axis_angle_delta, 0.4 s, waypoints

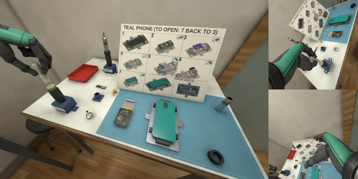R 477 -298 1223, 24 85 -48, 94 -33 -11, 96, tips 15 -12 123, 21 106 124, 4 106 125, -13 107 122, -28 104 102. L 479 296 989, 0 0 -100, -58 82 0, 8, tips 15 -34 124, 23 -56 125, 6 -59 125, -10 -43 57, -21 -41 52. Base. Head 0 26. Camera 225 0 1150, 72 0 -69, 1 -100 0

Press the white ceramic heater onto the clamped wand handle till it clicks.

right position: 0.0 0.0 0.0
left position: -0.2 0.3 -0.9; rotation: 0.02 -0.97 -0.24 3.0; gripper: 0.0; thumb: 0.0 -0.5 -0.2; index: -0.1 0.2 -0.1; middle: 0.0 0.3 -0.1; ring: 0.0 0.0 0.0; little: 0.0 0.0 0.0
base: 0.0 0.0 0.0
